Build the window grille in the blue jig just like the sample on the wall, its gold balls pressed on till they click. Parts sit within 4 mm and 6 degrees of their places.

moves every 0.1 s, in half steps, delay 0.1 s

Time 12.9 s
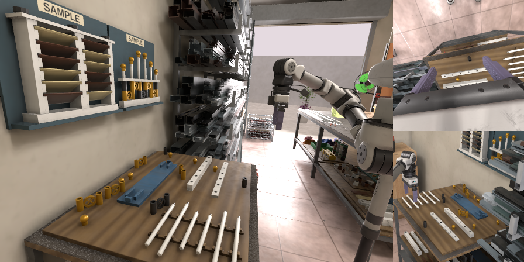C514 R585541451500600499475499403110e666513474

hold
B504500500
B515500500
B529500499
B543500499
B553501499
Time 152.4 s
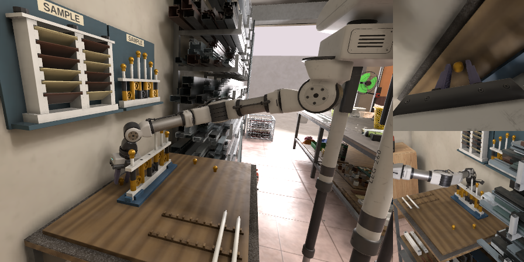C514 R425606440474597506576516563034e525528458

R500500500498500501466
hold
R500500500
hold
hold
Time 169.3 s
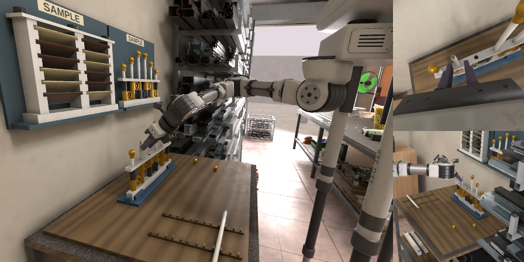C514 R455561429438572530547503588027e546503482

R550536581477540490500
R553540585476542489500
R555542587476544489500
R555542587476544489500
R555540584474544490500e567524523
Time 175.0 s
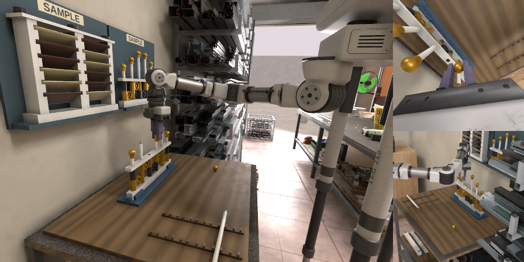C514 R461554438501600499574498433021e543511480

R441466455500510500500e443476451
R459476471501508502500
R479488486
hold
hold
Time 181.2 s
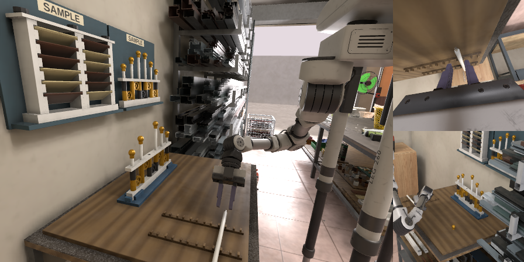C514 R526597391480570431596500472028e617561476

hold
hold
R498510491
R493520482
R493526475
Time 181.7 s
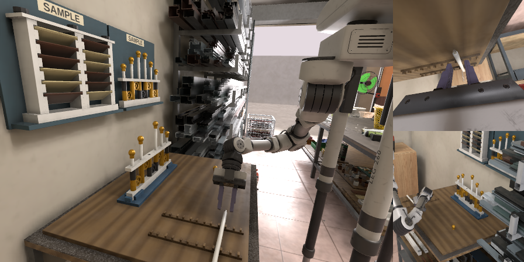C514 R526599390481570431596500473028e617561476

R493526472
R494524477
R493520482500500500472
R497512490
R499504496
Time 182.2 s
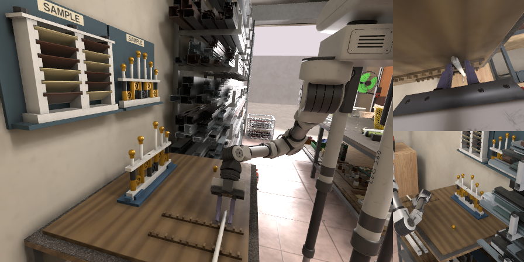C514 R525604384481570431596499473028e613565473

hold
hold
hold
R500496500
R498478501
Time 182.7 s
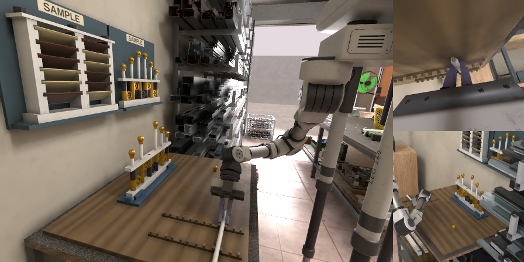C514 R524605384481570431596499473011e612566473

R495456504504498502500
R479438519515490506500
R462432536526482510500
R449430549533476515500
R443428554538472518500
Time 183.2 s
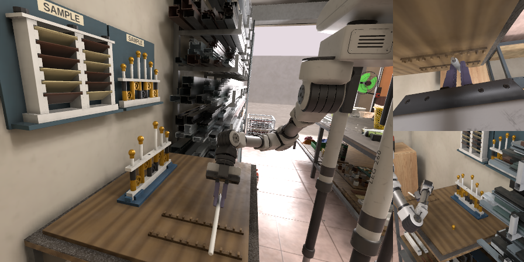C514 R519591389483578439598507482011e603562477

R439426555541472519500
R439426555541472519500
R437426556541472519500
R435424557541472519500
R435424557539472517500
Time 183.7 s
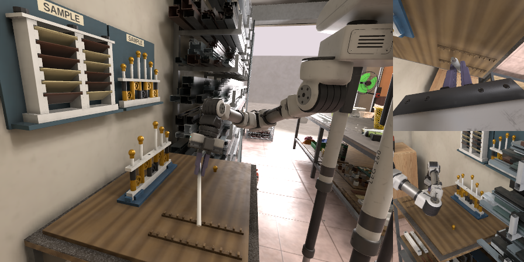C514 R503572404481592467596525514011e576543487

R437424556539472517500
R437422556541472519500
R434422555539472520500
R434422555541472519500
R434420555541472519500e475412497
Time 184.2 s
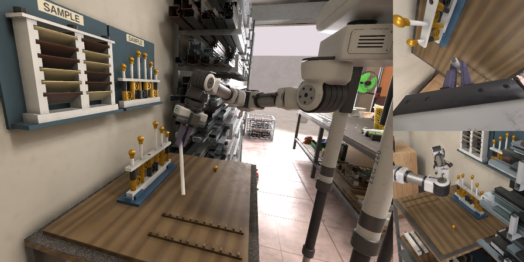C514 R486552418470595495583529548011e561519489

R434420555541472519500
R434422555539472517500
R433430557541472519500
R430440556541472519500
R427462559541472519500
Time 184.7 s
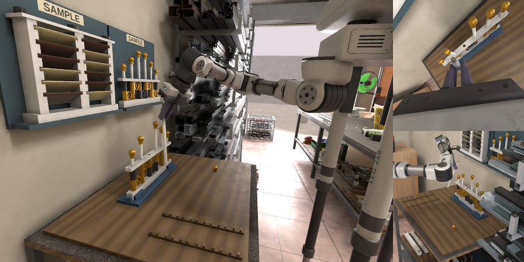C514 R470533431454587517564520574011e556499488

R428482558538472518500e504480499
R442500549530478515500e507492502
R459510535522484511500e508498504
R480512516512492506500
R494506505
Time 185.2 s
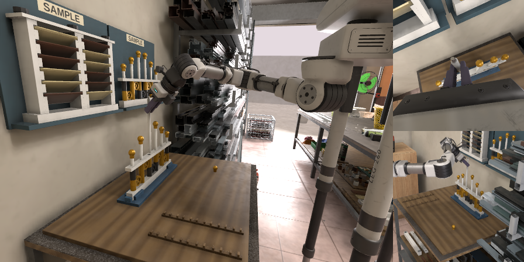C514 R453530444437572530544502590011e556494488

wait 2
R500502500
R500506500
R500510500
R500512500
R500512500
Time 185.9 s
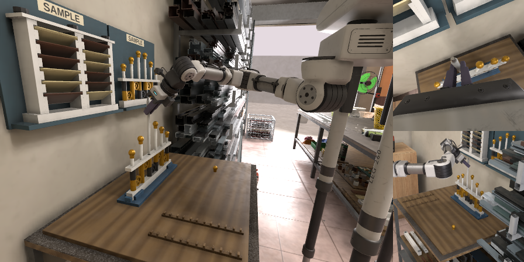C514 R453531445437572530544501590011e556495488

R500510500
R500510500
R500512500
R500512500
R500512500
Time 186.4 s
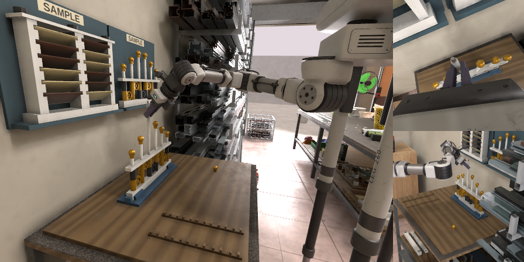C514 R453534445437571530544502590011e556497488

R500508500
hold
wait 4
R500498497
hold
hold
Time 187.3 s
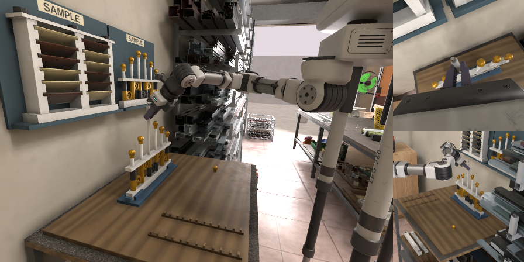C514 R453536445437572530544501590011e556498488

hold
R500518500
R501536502
R501550502
R500554500
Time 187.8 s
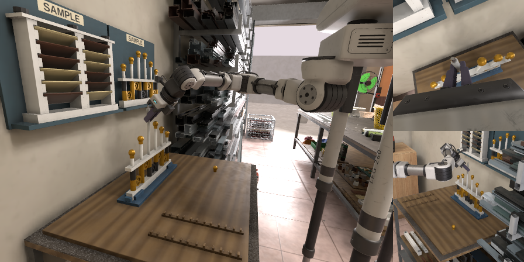C514 R453539444437571530544501590011e556499488

R500556500
R500554500
R500550500
R502544499
R502536499
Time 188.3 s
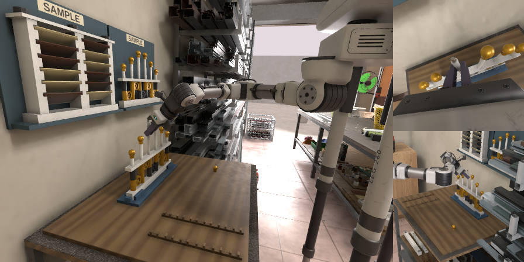C514 R452553445437571530544501590011e556507488

R500530500
R500524500
R500520500
hold
hold
